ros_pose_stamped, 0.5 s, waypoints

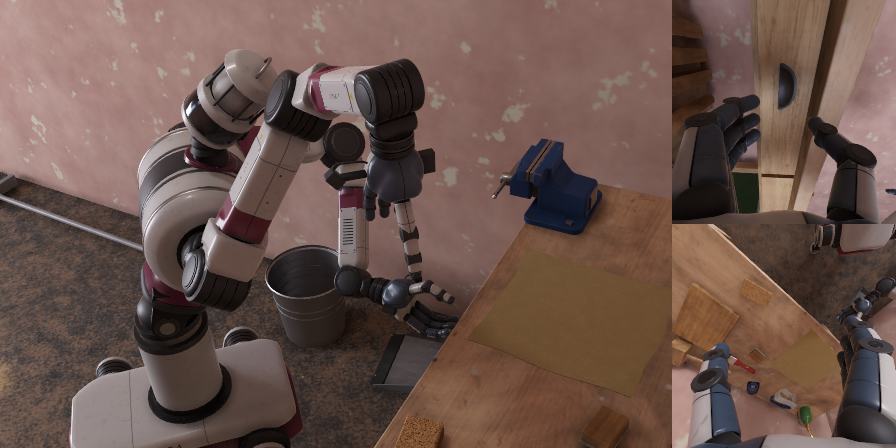R 431 -475 524, 0 0 -100, 0 100 0, 126, tips 0 -75 145, 23 74 147, 0 74 147, -23 74 147. L 612 -156 41, 70 -71 0, 0 0 100, 55, tips 0 37 145, 23 -36 147, 0 -36 147, -23 -36 147. Camera 187 -1385 1240, 14 80 -59, 97 -24 -10
right_pose: {position: {x: 0.4306, y: -0.4746, z: 0.5242}, orientation: {x: 0.000, y: 1.000, z: -0.001, w: 0.000}}
right_gripper: {position: 0.1261}
right_thumb: {thumb_x: 0.0000, thumb_y: -0.0753, thumb_z: 0.1451}
right_index: {index_x: 0.0230, index_y: 0.0736, index_z: 0.1467}
right_middle: {middle_x: 0.0000, middle_y: 0.0736, middle_z: 0.1467}
right_ring: {ring_x: -0.0230, ring_y: 0.0736, ring_z: 0.1467}
left_pose: {position: {x: 0.6121, y: -0.1560, z: 0.0410}, orientation: {x: 0.652, y: 0.270, z: 0.269, w: 0.655}}
left_gripper: {position: 0.0552}
left_thumb: {thumb_x: 0.0000, thumb_y: 0.0372, thumb_z: 0.1451}
left_index: {index_x: 0.0230, index_y: -0.0357, index_z: 0.1467}
left_middle: {middle_x: 0.0000, middle_y: -0.0357, middle_z: 0.1467}
left_ring: {ring_x: -0.0230, ring_y: -0.0357, ring_z: 0.1467}

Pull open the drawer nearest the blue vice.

right_pose: {position: {x: 0.4306, y: -0.4745, z: 0.5241}, orientation: {x: 0.000, y: 1.000, z: 0.000, w: 0.000}}
left_pose: {position: {x: 0.7010, y: -0.2426, z: 0.0432}, orientation: {x: 0.655, y: 0.272, z: 0.272, w: 0.650}}
left_gripper: {position: 0.0555}
left_thumb: {thumb_x: 0.0000, thumb_y: 0.0374, thumb_z: 0.1451}
left_index: {index_x: 0.0230, index_y: -0.0360, index_z: 0.1467}
left_middle: {middle_x: 0.0000, middle_y: -0.0360, middle_z: 0.1467}
left_ring: {ring_x: -0.0230, ring_y: -0.0360, ring_z: 0.1467}
